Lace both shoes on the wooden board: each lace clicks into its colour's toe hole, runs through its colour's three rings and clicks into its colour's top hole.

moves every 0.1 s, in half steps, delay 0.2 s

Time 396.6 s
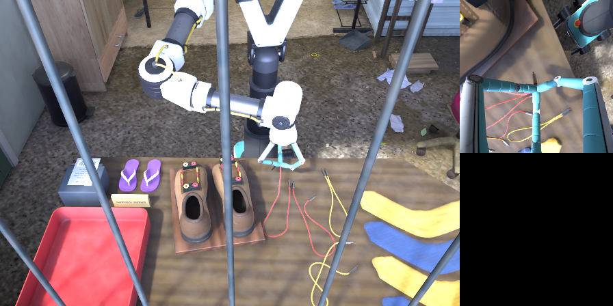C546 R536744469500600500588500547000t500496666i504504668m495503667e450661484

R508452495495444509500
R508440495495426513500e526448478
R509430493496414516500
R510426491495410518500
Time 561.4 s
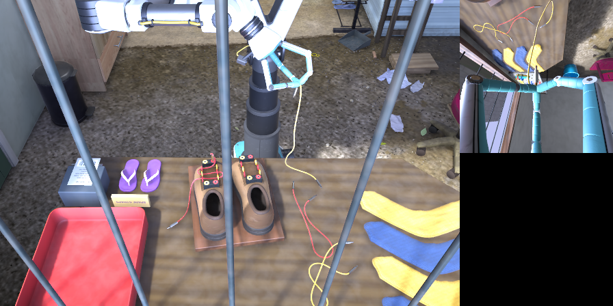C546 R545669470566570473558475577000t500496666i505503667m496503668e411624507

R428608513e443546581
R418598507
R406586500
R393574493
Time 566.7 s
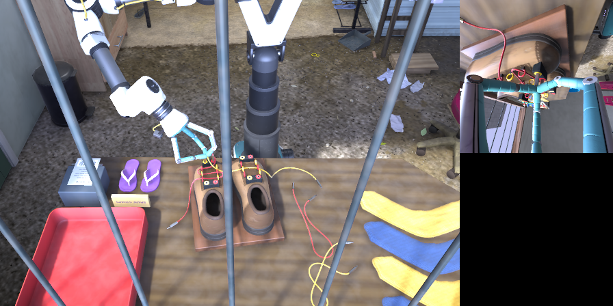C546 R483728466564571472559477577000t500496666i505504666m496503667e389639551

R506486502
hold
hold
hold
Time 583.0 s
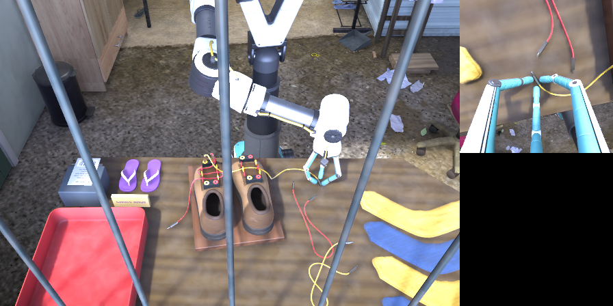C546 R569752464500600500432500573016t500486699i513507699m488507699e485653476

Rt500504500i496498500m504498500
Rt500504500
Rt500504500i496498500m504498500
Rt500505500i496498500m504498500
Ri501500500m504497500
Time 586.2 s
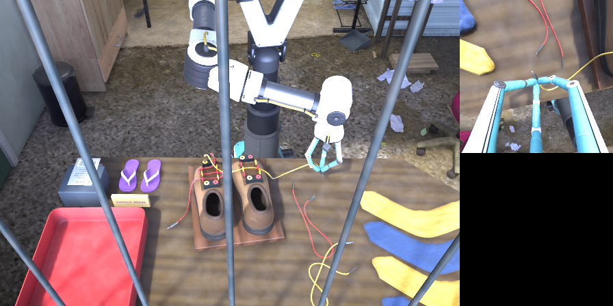C546 R568732464500600500429500571001t500495699i508505699m495503699e480641474

R466364504499482502500
R462366504501482503500
R455368504501484503500e453432512
R447372505502484501500e445432515
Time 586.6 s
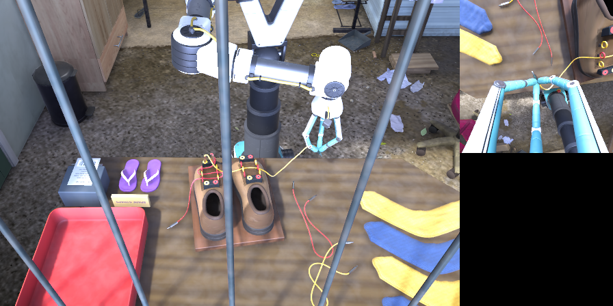C546 R562709464500600499423501563001t500495699i508505699m495503699e473629474

R440374505500484500500e442440518
R434376504500482500500e436444522
R429380505502482501500
R426380503501482503500
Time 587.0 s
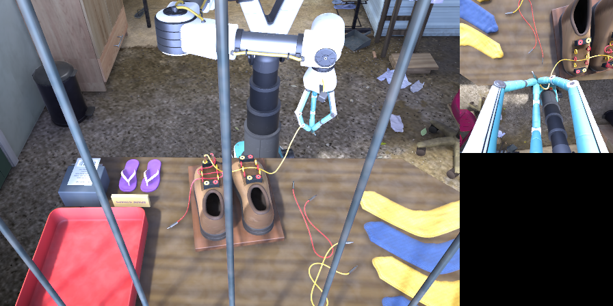C546 R553688465501600500417501556001t500495699i508505699m495503699e463618477

R423382505501482503500
R421384506499484502500
R418390507500484500500e434458537
R412398506500484500500e428446547
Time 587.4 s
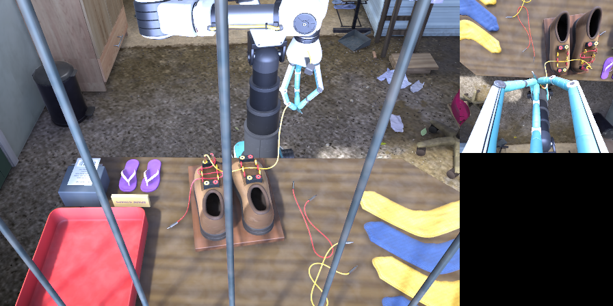C546 R540668465500600500411500547001t500495699i508505699m495503699e453610482

R406404504500482500500e424438558
R397412505499482497500e411446569
R388420506496482494500e402472571
R381430508492484488500e389500575
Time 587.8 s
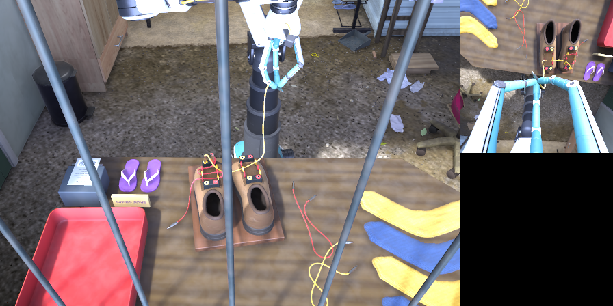C546 R524651465501600500407501538001t500495699i508505699m495503699e440600491

R374436509489484485500e383522581
R370442510485484483500e385534586
R369446511484482485500e392538591
R369452511482484486500
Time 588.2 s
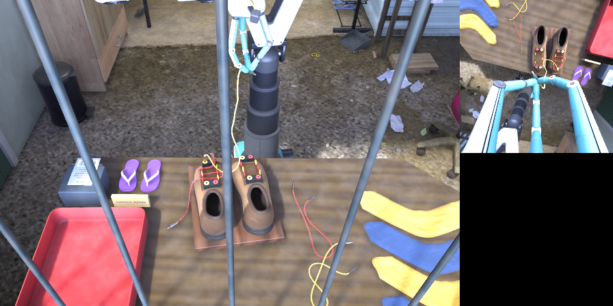C546 R505640465508600495405509528001t500495699i508505699m495503699e421602503

R369458511481484488500
R369470511478484491500
R367478511477484493500
R366490513475486499500
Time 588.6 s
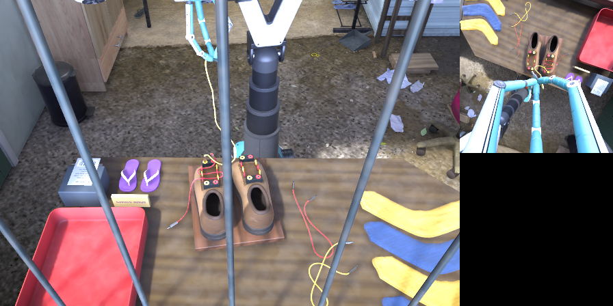C546 R482632466518597486404520517001t500495699i508505699m495503699e405609519

R365498512473486503500
R365504512476486508500
R365506510477486510500
R372506510480488514500
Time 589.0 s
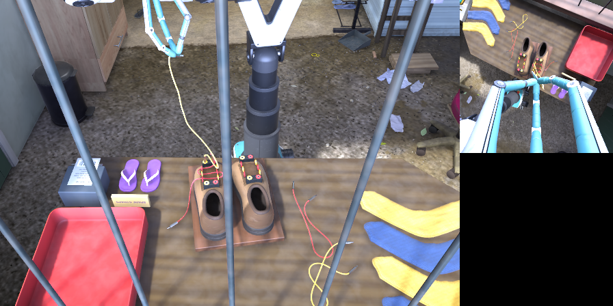C546 R460630466522594474403524505001t500495699i508505699m495503699e394619535

R382506510481490516500
R408504510486492514500
R438502506491494512500
R466498504
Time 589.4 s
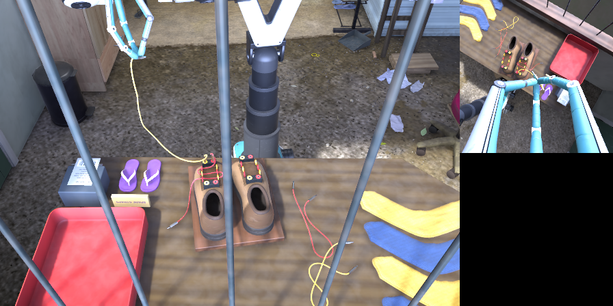C546 R438632466518592464402517496001t500495699i508505699m495503699e390626548

hold
hold
R503498503499502502500
hold
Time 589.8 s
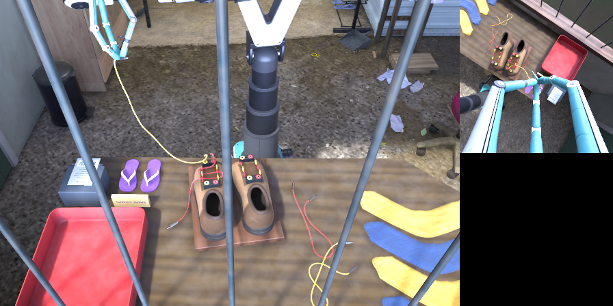C546 R431632466515591462401513493001t500495699i508505699m495503699e389627549

hold
R503496503498500499500
hold
hold
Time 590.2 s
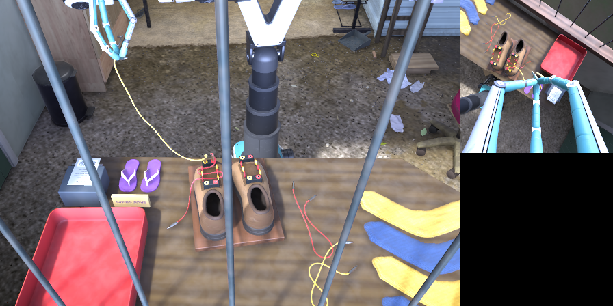C546 R431632466514591461401513494001t500495699i508505699m495503699e389627550

hold
hold
hold
hold
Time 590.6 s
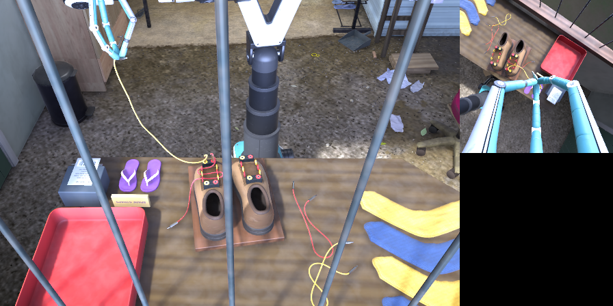C546 R431632466515591461401513494001t500495699i508505699m495503699e389627550

hold
hold
hold
hold
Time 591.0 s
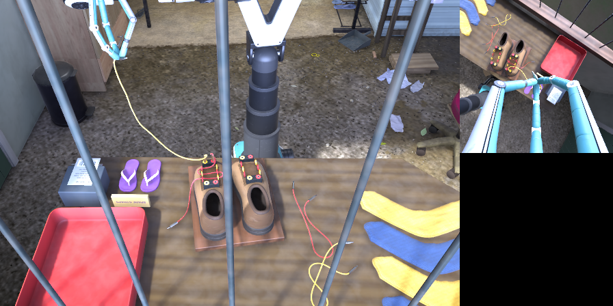C546 R431632466515591461401513494001t500495699i508505699m495503699e389627550

hold
hold
hold
hold
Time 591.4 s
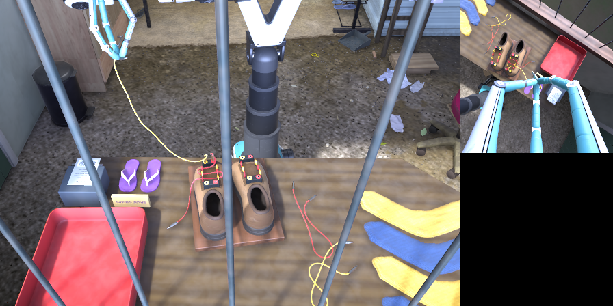C546 R431632466515591461401513494001t500495699i508505699m495503699e389627550

hold
R507510503501498503500
R511528504504498506500
R521558508509496510500
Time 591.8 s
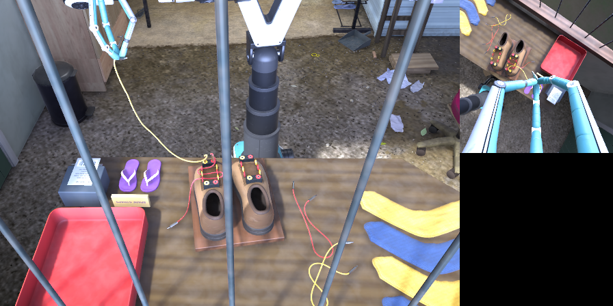C546 R431632466515591461401513494001t500495699i508505699m495503699e389627550

R528586511512494513500
R534608511515492517500
R538622513516490519500
R542628514517490522500
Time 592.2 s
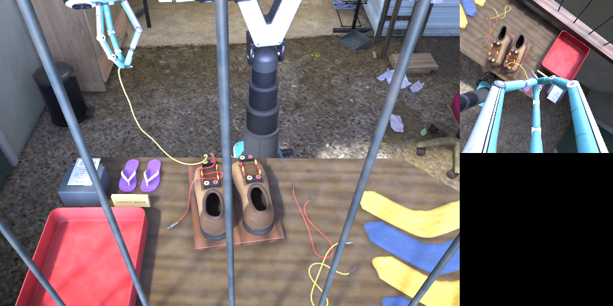C546 R434643467510593466401508492001t500495699i508505699m495503699e389629551

R542632514517490522500
R542632514518490520500
R542632514519488518500
R542632514519488518500
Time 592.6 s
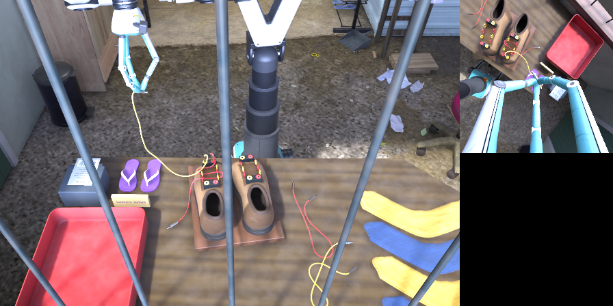C546 R439665470500597476401496487001t500495699i508505699m495503699e389630550

R544630513519490518500
R552622505521490519500
R563612497521490519500
R580600482521490519500
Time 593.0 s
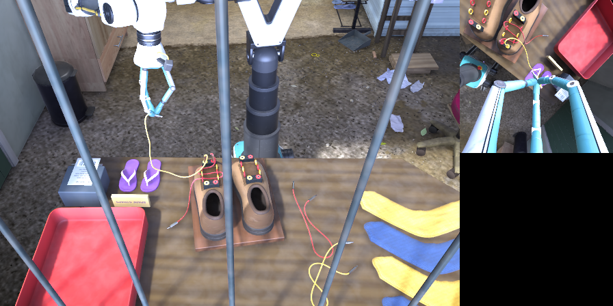C546 R445688472490599486403487480001t500495699i508505699m495503699e391631541

R593588472519488518500
R602580463519490518500e583484352
R604576463519490516500e595484359
R595566466516490515500
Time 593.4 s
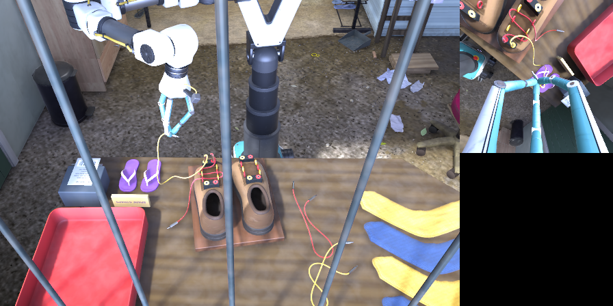C546 R458705470480598497406480472001t500495699i508505699m495503699e402632518

R580558475511490511500
R562548483505490504500
R549540491502492501500
R536532495500494500500
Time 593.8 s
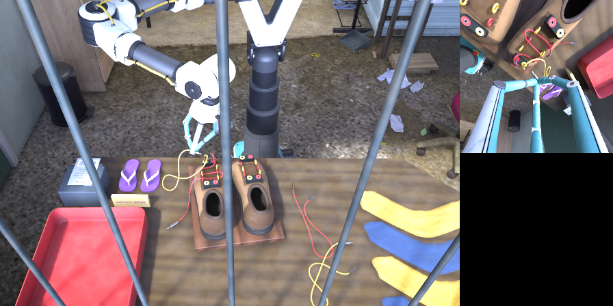C546 R473716465471596505410475464001t500495699i508505699m495503699e417632500

R527526496498494499500
R519514496
hold
hold
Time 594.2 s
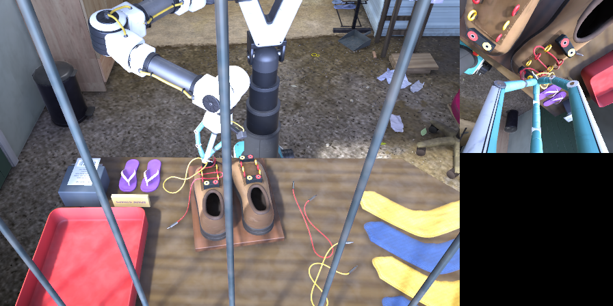C546 R479722463471596504412475461001t500495699i508505699m495503699e421634496

R503498503
hold
hold
R503506503502500507500
R505512504502500511500
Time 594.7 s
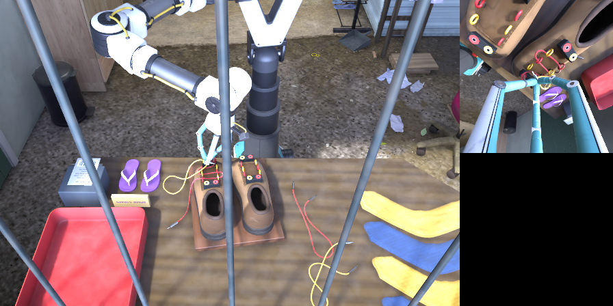C546 R479723463471596503412475460001t500495699i508505699m495503699e421634496

R507516503
R510514502
R510512502
R513508501
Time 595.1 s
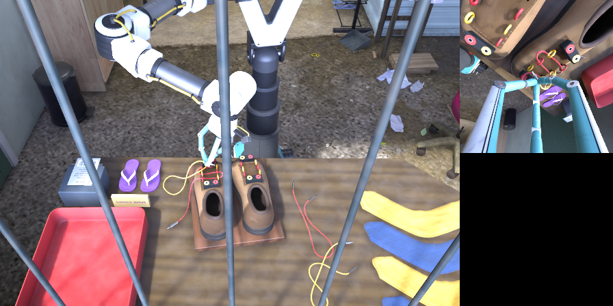C546 R480725463467594504413471460001t500495699i508505699m495503699e425635494

R513508501500496500500
R513508501499490497500
R511506500500482496500
R508502501500480494500
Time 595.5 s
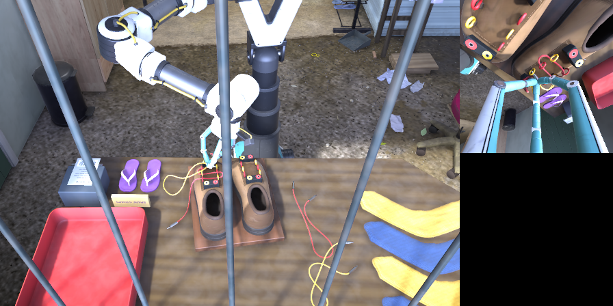C546 R481727463467594504414471458001t500495699i508505699m495503699e426636492

R504498501501482487500
R499494502499488480500
R495496502498490471500
R493498502499490463500
